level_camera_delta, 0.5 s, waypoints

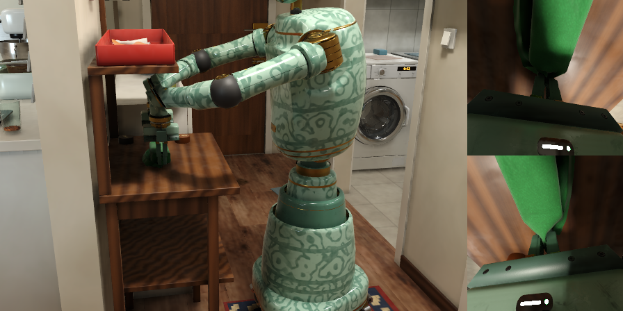R -271 521 1711, 1 100 -1, -98 1 -20, 7. L -232 521 1519, 0 100 1, 98 0 18, 6. Base. Camera 1324, 0 31 95, 100 0 0

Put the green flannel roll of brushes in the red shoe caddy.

R504483500500500500499 L502483501500500500500 B500500500
